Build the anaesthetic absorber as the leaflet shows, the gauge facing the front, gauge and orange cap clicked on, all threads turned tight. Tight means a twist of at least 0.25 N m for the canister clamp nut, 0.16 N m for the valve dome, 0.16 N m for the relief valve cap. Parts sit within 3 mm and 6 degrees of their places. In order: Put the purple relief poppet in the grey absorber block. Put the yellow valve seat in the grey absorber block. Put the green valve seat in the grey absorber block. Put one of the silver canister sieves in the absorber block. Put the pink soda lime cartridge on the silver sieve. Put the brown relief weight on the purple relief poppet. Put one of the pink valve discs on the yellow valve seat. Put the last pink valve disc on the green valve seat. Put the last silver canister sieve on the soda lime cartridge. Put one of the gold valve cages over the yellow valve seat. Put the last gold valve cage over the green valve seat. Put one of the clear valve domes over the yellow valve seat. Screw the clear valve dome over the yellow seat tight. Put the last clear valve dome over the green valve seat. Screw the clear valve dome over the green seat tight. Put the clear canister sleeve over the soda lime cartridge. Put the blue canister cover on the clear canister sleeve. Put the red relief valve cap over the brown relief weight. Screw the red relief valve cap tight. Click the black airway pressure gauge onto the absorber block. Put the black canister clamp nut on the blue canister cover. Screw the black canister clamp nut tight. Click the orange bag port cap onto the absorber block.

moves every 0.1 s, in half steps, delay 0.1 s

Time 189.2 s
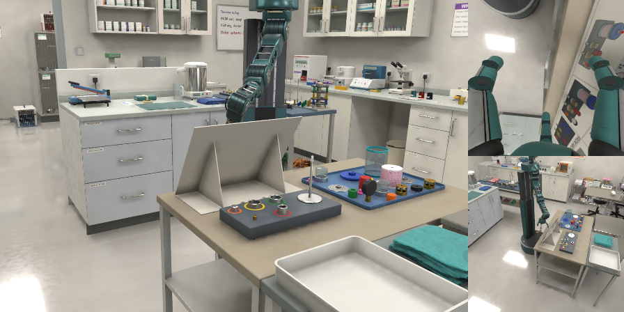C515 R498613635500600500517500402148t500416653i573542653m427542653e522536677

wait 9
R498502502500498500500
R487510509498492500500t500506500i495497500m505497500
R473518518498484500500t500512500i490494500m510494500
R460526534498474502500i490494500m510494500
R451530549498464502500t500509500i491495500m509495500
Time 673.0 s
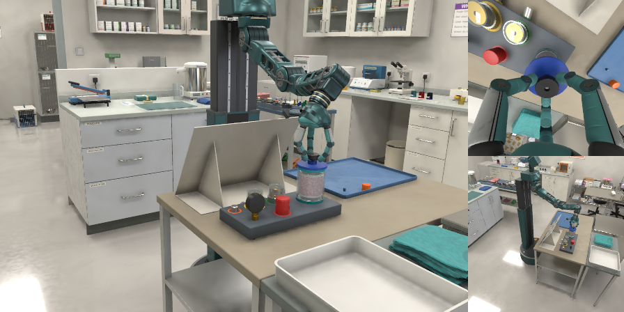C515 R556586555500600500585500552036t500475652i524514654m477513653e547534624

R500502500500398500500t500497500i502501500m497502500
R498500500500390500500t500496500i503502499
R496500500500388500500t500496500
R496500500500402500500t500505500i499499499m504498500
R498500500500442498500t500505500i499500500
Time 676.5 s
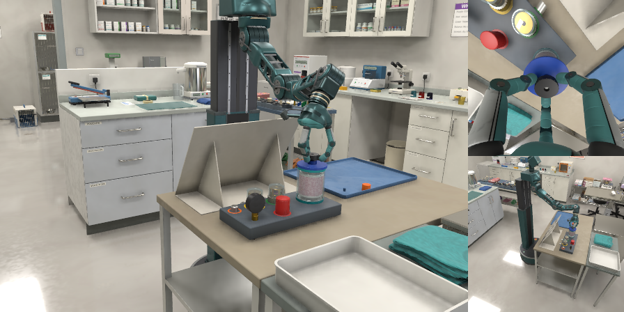C515 R556586555500600501565499576039t500474653i525514653m476514652e545541627

R498502500500388500500m498501500
R498500500500394500500t500504500i496498500m503498500
R498500500498434500500i494496500m505497500
R500500500500482498500i491495500
R500500500502542498500t500506500i498499500m505497500
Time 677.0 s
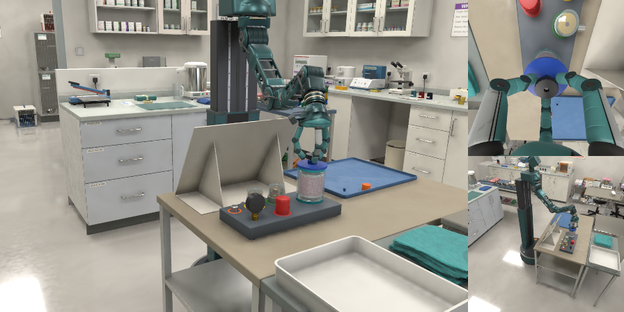C515 R556586555500600499491501600036t500475653i523513653m476514653e537552632

R500500500500588500500t500503499i497498499m503498499
R502502500500608502500t500505497i493496496m508495496
R504502500500612502500t500508496i488493494m512493494
R502500498500610502500
R502498498500604502500t500507498i490494496m509495497
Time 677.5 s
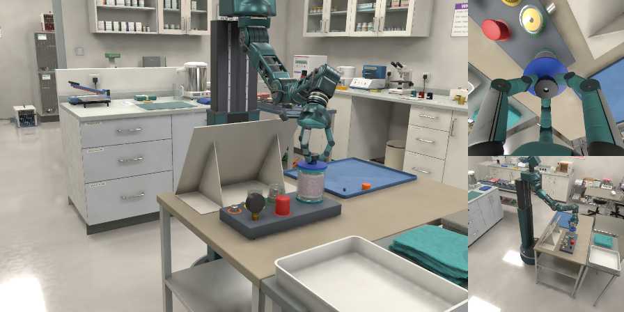C515 R556586555500600500566499575033t500476652i522513652m478513652e544545629

R502498498498572502500t500503499i496498499m504498499
R502498498498528502500t500499500i501500500m499500500
R502498496500474500500t500498500i501501500m499501500
R502500496500430500500t500498500i501501500m498501500
R500500500500404500500t500498500i501501500m497502500
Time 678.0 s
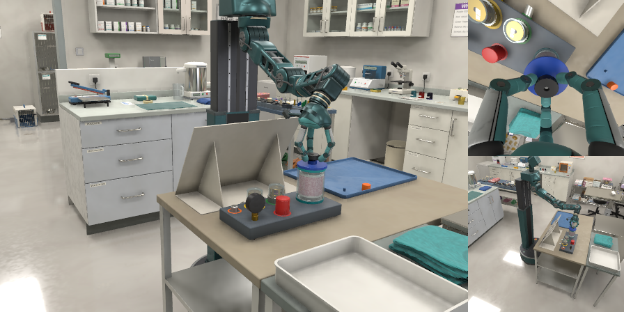C515 R556586555500600500583500556037t500474652i525514653m477513652e547535624

R498500502500394500500t500497499i502501499m497502500
R496500500500390500500
R496502500500388500500t500497500
R498500500500412500500t500503501i496498500m504498500
R498500500500458500500t500509501i491495500m508495500
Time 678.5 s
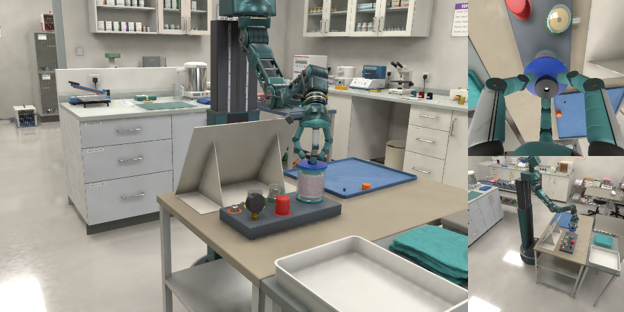C515 R556586555500600500501500600044t500470652i526515652m474515652e539551631

Rt500502499i497498499m504498499
R500502500500500500500t500504498i494496498m508496497
Ri495497497m508495496
Rt500502499i496498498m506497498
Rt500502499i495497498m506496498
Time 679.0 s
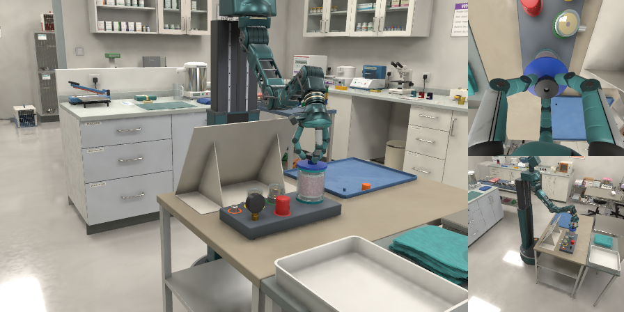C515 R556586555500600500491500600034t500475652i522513652m477513652e537552631

Rt500503499m507496497
R498500500500508500500t500505498i492495497m510494496
R498500500500546500500t500511495i484491492m518490491
R498500500500586500500t500516493i479488489m522487488
R500500500500608500500m523487488
